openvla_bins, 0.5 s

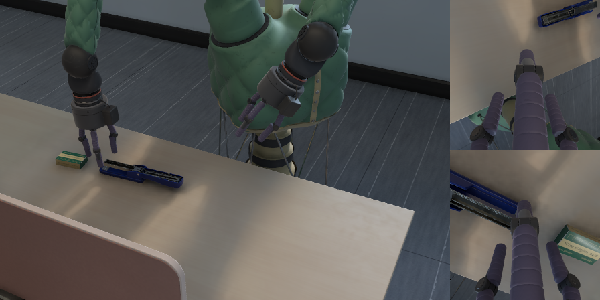R -296 11 1393, 7 84 54, -79 38 -49, 58. L 51 -47 1255, -53 67 52, -84 -50 -21, 59. Camera 840, 0 -82 -57

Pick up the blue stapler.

125 135 133 128 127 127 144 128 128 128 128 128 128 146
